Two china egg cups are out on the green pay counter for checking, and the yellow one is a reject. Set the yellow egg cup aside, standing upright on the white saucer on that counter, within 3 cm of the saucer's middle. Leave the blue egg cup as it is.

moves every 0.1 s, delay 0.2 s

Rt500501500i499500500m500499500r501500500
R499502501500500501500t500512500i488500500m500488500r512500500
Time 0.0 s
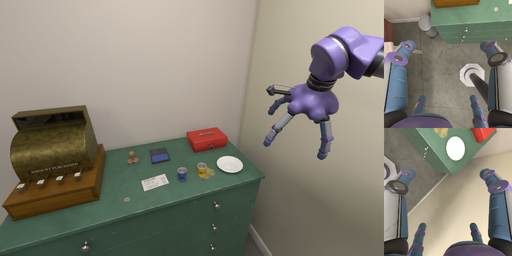C527 R587568380508593535591479535195t500390679i609500679m500609679r391500679 L385569274480595524547488587196t500610679i610500679m500390679r390500679

R497506504500501504500
R494513508499502507500t500510499i489500499m500489499r511500499
R491519511499502510500t500506499i490500499m500490499r510500499
R488523514499503512500t500505500i489500500m500489500r511500500
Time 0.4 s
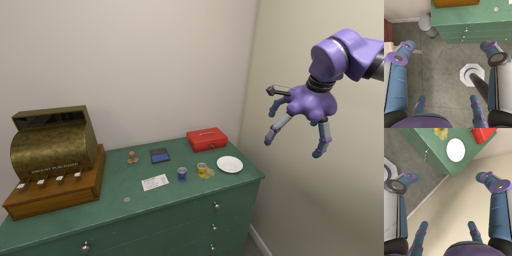C527 R586570381505594535592483534177t500402679i598500679m500598679r402500679 L385569274480595524547488587196t500610679i610500679m500390679r390500679

R484527517499504515500t500506500i488500500m500488500r512500500
R481529518499505515500t500507500i487500500m500487500r513500500
R480527517498505514500t500508500i488500500m500488500r512500500
R482524515498505512500t500508500i488500500m500488500r512500500
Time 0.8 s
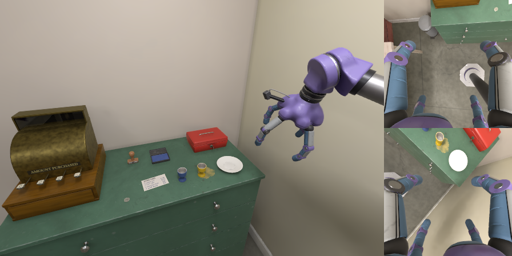C527 R579582388486593533596504528153t500410679i583500679m500583679r417500679 L385569274480595524547488587196t500610679i610500679m500390679r390500679

R482523515498504512500t500509500i488500500m500488500r512500500
R479525517497505512500t500509500i488500500m500488500r512500500
R477528520497506512500t500510500i488500500m500488500r512500500
R474530521496506513500t500510500i488500500m500488500r512500500
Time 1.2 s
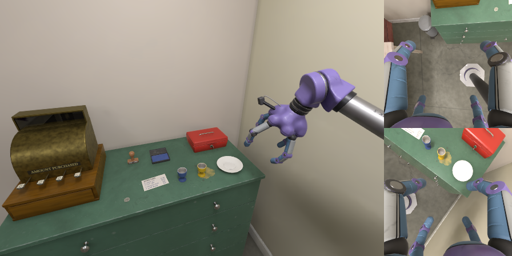C527 R570592395471590532595523521128t500421679i568500679m500568679r432500679 L385569274480595524547488587196t500610679i610500679m500390679r390500679

R473532522495507513500t500512500i490500500m500490500r510500500
R471533524495508513500t500512500i495500500m500495500r505500500
R469534524494508513500t500512500i497500500m500496500r504500500
R468534524493508512500t500501500i497500500
